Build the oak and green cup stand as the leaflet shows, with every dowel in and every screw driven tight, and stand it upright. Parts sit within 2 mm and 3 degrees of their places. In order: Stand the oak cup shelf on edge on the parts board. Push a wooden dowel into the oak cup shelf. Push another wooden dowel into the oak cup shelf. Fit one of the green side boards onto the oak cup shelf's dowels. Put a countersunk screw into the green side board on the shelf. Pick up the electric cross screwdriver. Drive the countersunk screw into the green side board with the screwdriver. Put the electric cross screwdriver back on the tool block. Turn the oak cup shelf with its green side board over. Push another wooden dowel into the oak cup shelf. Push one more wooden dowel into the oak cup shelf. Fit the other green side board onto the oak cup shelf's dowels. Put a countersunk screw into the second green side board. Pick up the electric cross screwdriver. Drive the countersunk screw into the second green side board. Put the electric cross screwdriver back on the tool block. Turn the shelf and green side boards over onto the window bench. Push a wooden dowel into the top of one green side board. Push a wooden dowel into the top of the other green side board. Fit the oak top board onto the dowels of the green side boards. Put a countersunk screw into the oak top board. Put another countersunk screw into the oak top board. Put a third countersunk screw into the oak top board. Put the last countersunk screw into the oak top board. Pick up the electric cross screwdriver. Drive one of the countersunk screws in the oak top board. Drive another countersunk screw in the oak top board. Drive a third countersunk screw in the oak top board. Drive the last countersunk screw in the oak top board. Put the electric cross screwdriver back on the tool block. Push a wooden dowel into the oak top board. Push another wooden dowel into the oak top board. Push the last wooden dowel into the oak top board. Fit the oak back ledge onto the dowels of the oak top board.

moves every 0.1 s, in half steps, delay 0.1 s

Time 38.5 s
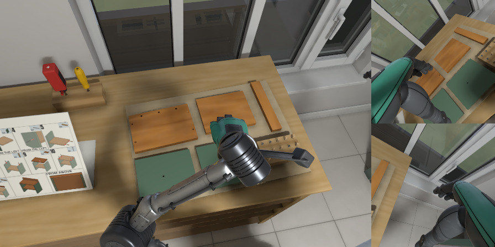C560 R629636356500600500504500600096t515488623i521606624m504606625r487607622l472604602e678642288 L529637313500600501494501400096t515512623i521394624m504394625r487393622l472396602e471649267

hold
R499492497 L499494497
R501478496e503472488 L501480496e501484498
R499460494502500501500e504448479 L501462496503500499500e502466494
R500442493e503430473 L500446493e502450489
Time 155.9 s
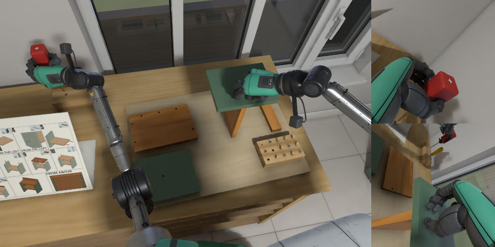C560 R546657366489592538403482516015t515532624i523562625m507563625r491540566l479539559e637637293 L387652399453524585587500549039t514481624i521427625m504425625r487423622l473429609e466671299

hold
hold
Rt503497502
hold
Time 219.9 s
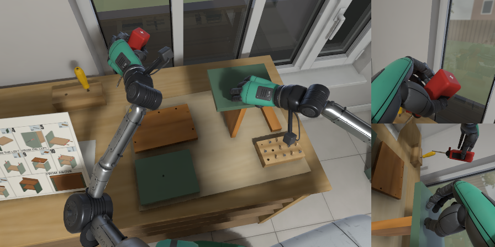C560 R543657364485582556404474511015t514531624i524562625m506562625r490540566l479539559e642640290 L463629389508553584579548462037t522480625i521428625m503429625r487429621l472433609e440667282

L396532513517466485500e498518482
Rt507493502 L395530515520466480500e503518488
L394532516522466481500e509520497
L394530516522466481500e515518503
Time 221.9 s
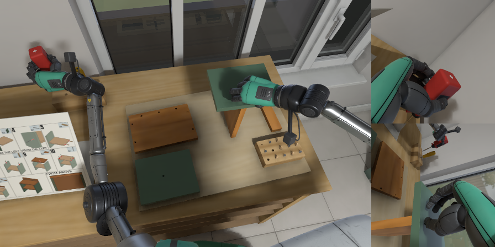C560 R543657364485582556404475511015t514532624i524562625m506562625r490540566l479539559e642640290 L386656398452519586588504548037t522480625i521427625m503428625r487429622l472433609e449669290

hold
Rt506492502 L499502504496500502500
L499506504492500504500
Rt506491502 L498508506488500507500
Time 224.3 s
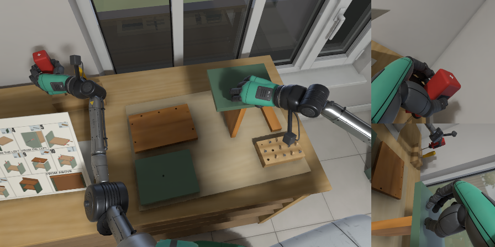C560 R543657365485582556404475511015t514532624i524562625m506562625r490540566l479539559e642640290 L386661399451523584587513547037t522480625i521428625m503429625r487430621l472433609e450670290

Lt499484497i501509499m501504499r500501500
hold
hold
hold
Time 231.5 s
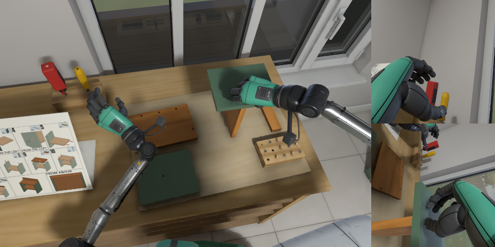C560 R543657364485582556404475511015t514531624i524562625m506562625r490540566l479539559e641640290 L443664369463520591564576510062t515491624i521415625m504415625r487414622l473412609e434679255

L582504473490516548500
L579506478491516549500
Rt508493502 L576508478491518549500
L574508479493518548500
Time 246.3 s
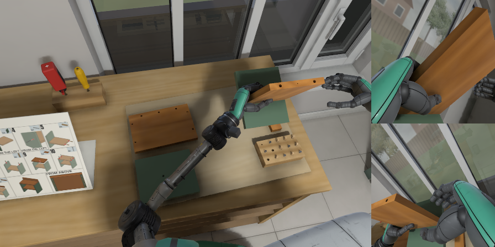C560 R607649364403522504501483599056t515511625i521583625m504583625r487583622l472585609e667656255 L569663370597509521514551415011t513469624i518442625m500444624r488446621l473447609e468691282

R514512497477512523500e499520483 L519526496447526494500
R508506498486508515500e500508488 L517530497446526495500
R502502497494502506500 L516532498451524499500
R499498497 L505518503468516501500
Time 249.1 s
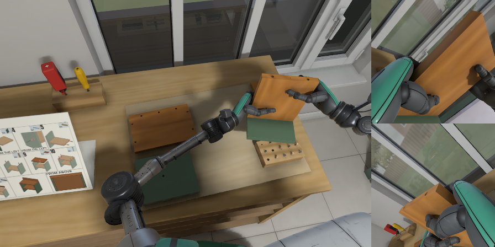C560 R579650368400504509509500600020t516533622i520568625m504569624r487571622l472573609e661661264 L575673368600504492491515402013t508469624i518440625m504442625r487445620l472446609e460673295

Rt502522493i500488497m500494498r500493500l500493500
Rt505543483i499478493m500489496r500494500 Lt510458480l499500500
Rt500498500i500498500m500496500l500498500 Lt510458479i496520491m500512494
Rt499492502i500505502m500498502r500495500l500495500 L499494497
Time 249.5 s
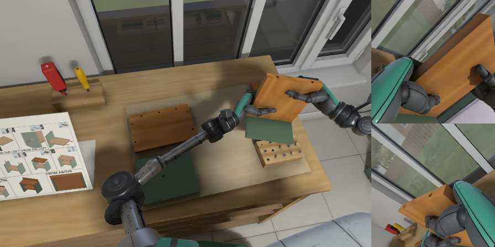C560 R578650368400503509509500600013t516535623i521563624m504564623r487565622l473567609e660662264 L575673368600504491491515402013t510469624i525441626m505443625r487445620l472446609e460672295

Rt500509498i500497500m500500501r500498500l500497500
Rt503529489i500486496m500494498r500498500l500497500 Lt511458479i499522490
Rt505541478i499477491m500490495r500498500l500498500
Rt505537480r501493497
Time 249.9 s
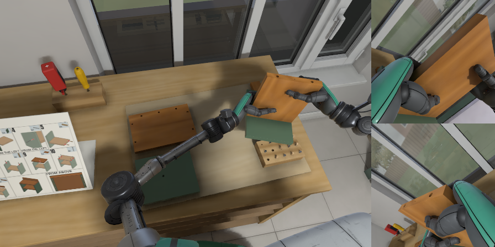C560 R579650368400503509509500600013t516536623i521563625m504564625r487564622l472564609e660662264 L575673368600504491491515402013t510469624i520441625m505443625r487445620l471446609e460672295

Ri499478491m501489495r501492497l500498500
Rr501492497 Lt512458479l501500500
Rr501493498
Rm500489496l501497499
B500500501
Lt513457478 B498497509
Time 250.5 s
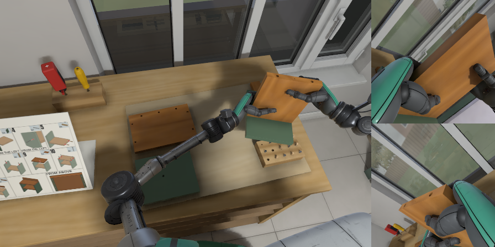C560 R579650368400503509509499600012t516536623i520563625m504563624r488563622l472562609e660662264 L575673368600504491491515402013t510469624i520441625m505443625r487445620l472446609e460672295

B495491525
B492485542
B489480556
R503498495 B488477564
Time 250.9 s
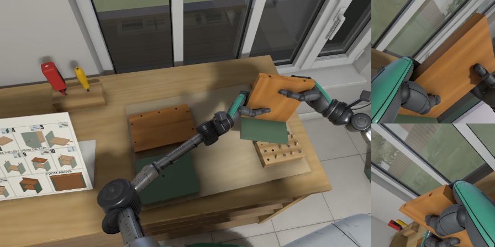C560 R572650368400504502502499600012t516536623i520563625m504563625r488562622l472561609e660662269 L568673368600504498497515401013t511469624i520441625m505443625r487445619l472446609e458672287

Lt513457478 B487475567
B488476564
B489480557
Rt504536480l500499500 B492485543
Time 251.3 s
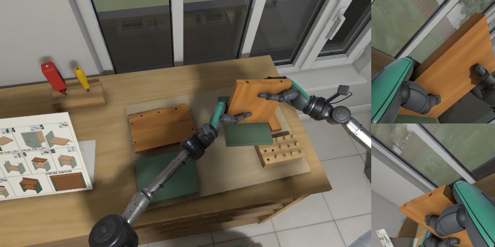C560 R555650365401503483483499599011t516536623i520563625m504563625r488562622l472561609e660662284 L551673364599504516516515402013t512469624i520441625m505443625r487446619l472446609e458672264

R498500499498500499500 B495491526
Lt513457478
hold
hold
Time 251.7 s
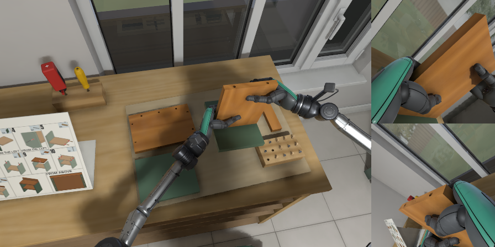C560 R547650362403503475475499597011t516536623i520563625m504563625r488562622l472561609e658662291 L544673361597504525524516404012t513469624i520441625m505443625r487446619l472446609e459672254

hold
hold
R502498497500500500500 L502498497500500500500t509465484i500518492m500510495r501504498
Lt503486496i500507497m500504498r500502499
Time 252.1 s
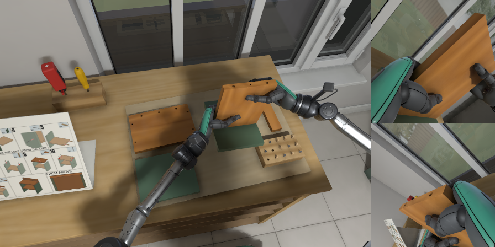C560 R547650363403503475475500597011t516536623i520563625m504563625r488562622l472561609e658662291 L544673361597504525524516404012t515469624i520441625m505443625r487446619l472446609e459672254

L498498499t499500500i499500500m500499500r500499500
Lt500501500i499499500r500498500l500498500
Lt500501499i500498500m500498500r500497500l500497500
R501492498 Lt501501499i500497500m500497500r500497500l500497500
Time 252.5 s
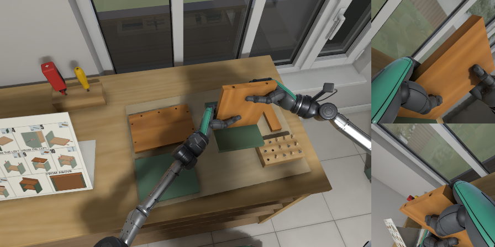C560 R547651363403503475475500597012t516536623i520563625m503563625r488562622l472561609e658663291 L544673361597504524524516404016t514472625i520439625m505442625r487445619l472445609e459672254

Lt501503499i500495500m500495500r500495501l500494500
Lt501507500i500490500m500490500r500488502l500486500
Lt500510500i501488500m499487500r500484502l500483500
Lt500507500i501492500l500487500
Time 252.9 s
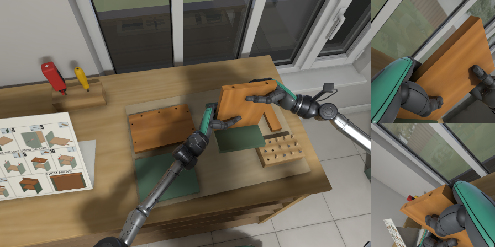C560 R547650363403503475475500597011t515536623i520563625m503563625r488562622l472561609e658662291 L543673361597504525524515404025t515475624i520434625m505436625r487438620l472438609e459672254

Lt500503500m499494500l500492500
hold
L495498497i500499500m500498500r500498500l500497500
L460496488t500504500i500495500m500495500r500494500l500495500
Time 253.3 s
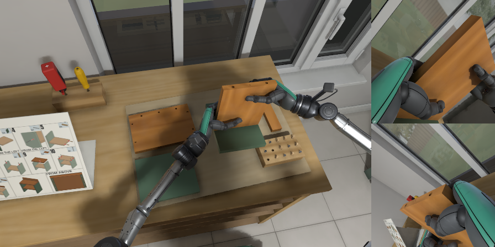C560 R547650363403503475475500597011t515536623i520563625m503563625r488562622l472561609e658662291 L543673361597504525524515404041t515482624i521426625m504426625r487426621l472423609e459672254

L419494478
L393492470
L393492470
Re494514498 L431494478
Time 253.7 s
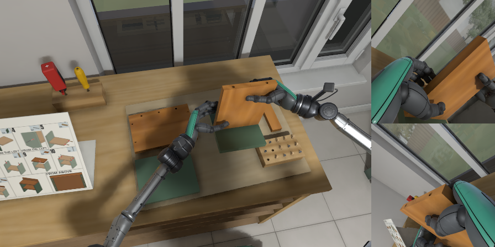C560 R547650363403503475475500597011t515536623i520563625m503563625r488562622l472561609e658662291 L530673358597504525524515404049t515485624i521421625m504421625r487421621l472419609e450666248

Rt504537480i500477491r500494498l499500500e487528494 L473498490
R501496498e483538493
Re478540493 L503498499
R499498497500502500500m501490496l501500500e479538491 L499500497
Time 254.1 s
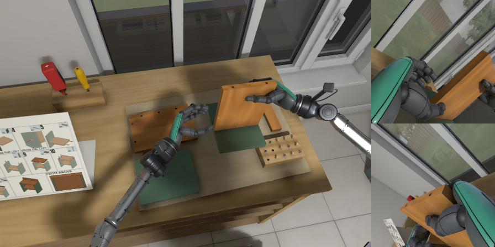C560 R547650363403504475475500597011t515536623i519563625m503563625r487561622l471561609e656667290 L520672355597504524524515404050t515485624i521421625m504421625r487420621l472419609e446661244

R498496499500510500500e498514492 L482494491502496504500
R498496499500520500500 L466496482503494507500
R500496500500526500500 L458496477502494508500
R501494498502524501500 L460494476501492510500
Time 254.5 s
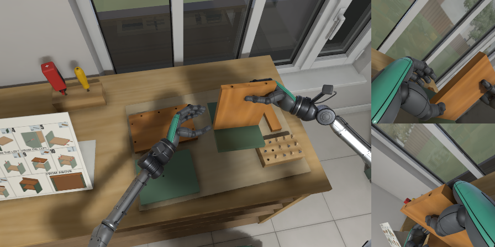C560 R546651363402504482482500598011t515536623i519563625m503563625r487561622l472561609e656670288 L517672354596506527525516405050t515485624i521421625m504421625r487420621l472419609e444661241

R501496496502520501500e515482495 L468494479500490512500
R496494495502518501500e498516492 L477496480500490514500
R497494498499520502500 L480496482501488517500
R498496499499520502500 L482498483500488519500
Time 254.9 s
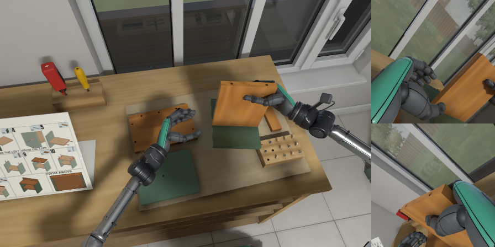C560 R546651363400504497497499600011t515536623i519563625m503563625r487561622l472561609e660666288 L510672350593514533530519407050t515486624i521421625m504421625r487420621l472419609e441658234

R500496500500520500500 L479496484500488519500
R496496499502530501500 L466496487497482529500
R494498501502542501500 L447498489494478542500
R494498501500550500500e397592461 L438498485491478549500
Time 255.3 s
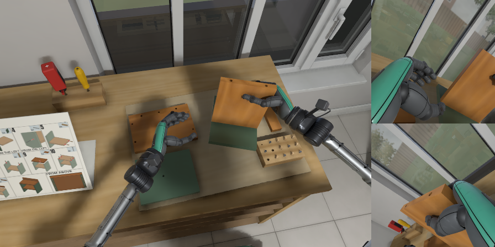C560 R546651364401504514514499599011t515536623i519563625m504563625r487561622l472561609e651681283 L504672348586529543537524410050t515486624i521421625m504421625r487420621l472419609e439657228

R493496500500550500500 L435500479488482552500
R493496500502550501500 L438502471483488551500
R492500502502550501500e389544473 L440502460479494551500
R490498501500550500500e408522490 L444502451476500551500
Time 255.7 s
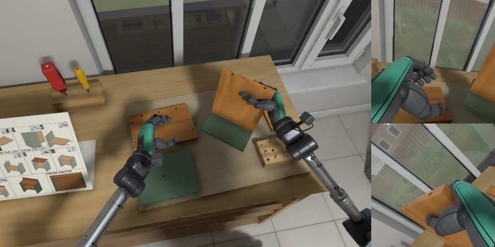C560 R546651367412504548548499588011t515536623i519563625m504563625r487561621l472561609e630697275 L490674344563560549539530413050t515486624i521421625m504421625r487420621l472419609e435645221

R487496501500550500500e430500512 L446502443473506549500
R487496501502550501500e446486527 L450500441471512548500
R487498501502548501500e453476539 L451498444469516547500
R487506501500544500500e458474539 L452494449470520545500
